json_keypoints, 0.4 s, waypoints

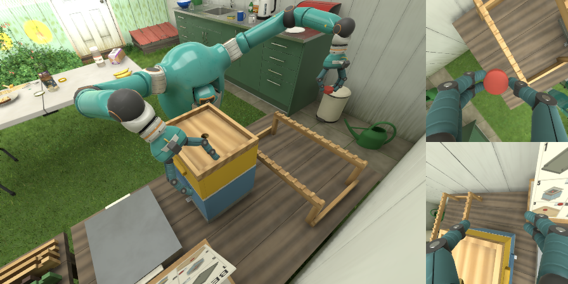R 635 -344 1130, 49 36 -79, 18 -93 -32, 95, tips 0 -57 146, 12 55 147, -12 55 146. L 559 395 1054, 16 -11 -98, -58 -81 0, 36, tips 0 26 145, 12 -26 146, -12 -27 146. Base. Camera 912 -464 1528, -61 37 -70, 58 81 -8
{"right": {"points": [575.9, -387.2, 1225.0, 624.7, -290.3, 1148.1, 645.1, -397.2, 1111.8], "thumb": [0.0, -56.6, 145.6], "index": [11.5, 55.2, 146.9], "middle": [-11.5, 55.3, 146.4]}, "left": {"points": [540.3, 407.7, 1171.6, 542.7, 371.8, 1053.7, 575.2, 417.4, 1053.8], "thumb": [0.0, 26.5, 145.3], "index": [11.5, -26.0, 146.5], "middle": [-11.5, -27.3, 146.4]}, "base": [0.0, 0.0, 0.000]}

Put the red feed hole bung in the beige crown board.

{"right": {"points": [576.4, -387.2, 1224.2, 625.1, -290.3, 1147.2, 645.5, -397.2, 1110.9], "thumb": [0.0, -57.1, 145.3], "index": [11.5, 55.5, 146.9], "middle": [-11.5, 55.3, 146.7]}, "left": {"points": [522.0, 351.7, 1199.9, 527.5, 321.7, 1082.0, 551.8, 355.2, 1081.9], "thumb": [0.0, 16.5, 142.7], "index": [11.5, -17.4, 144.6], "middle": [-11.5, -18.5, 144.5]}, "base": [0.1, -0.1, 0.000]}
